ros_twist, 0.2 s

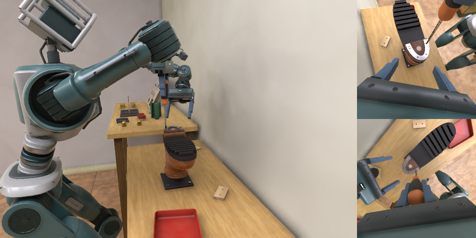R 396 -86 364, -1 0 -100, -61 -79 1, 27. L 472 -32 255, -37 -44 -82, -76 65 0, 90. Base. Camera 100 -932 469, 37 90 -23, 92 -39 -3

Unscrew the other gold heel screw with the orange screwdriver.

right_twist: {linear: {x: 0.000, y: 0.000, z: 0.000}, angular: {x: -0.01, y: 0.00, z: 2.01}}
right_gripper: {position: 0.000}
left_twist: {linear: {x: 0.000, y: 0.000, z: 0.000}, angular: {x: 0.00, y: 0.00, z: 0.00}}
left_gripper: {position: 0.090}
cmd_vel: {linear: {x: 0.000, y: 0.000}, angular: {z: 0.00}}
